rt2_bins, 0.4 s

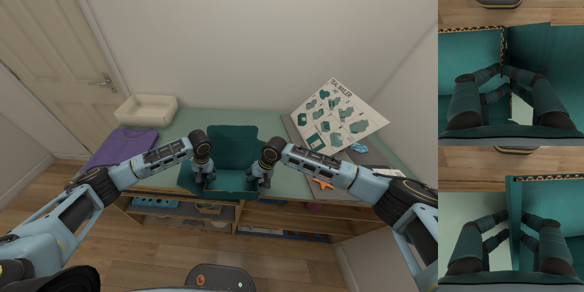R 475 -122 34, 0 11 -99, -3 99 11, 3, tips 19 -9 126, 19 10 128, -19 11 128, -19 -8 127. L 468 103 49, 0 0 -100, 1 100 0, 0, tips 17 -8 124, 19 -20 129, -19 -7 126, -19 7 125. Base. Camera 133 8 615, 68 6 -73, 9 -100 0

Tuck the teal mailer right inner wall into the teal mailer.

0 128 128 128 136 129 128 255 128 128 128 128 128 128 128 128 128 128 128 128 128 128 128 128 128 128 255 128 128 128 128 128 128 128 128 128 128 128 128 128 128 128
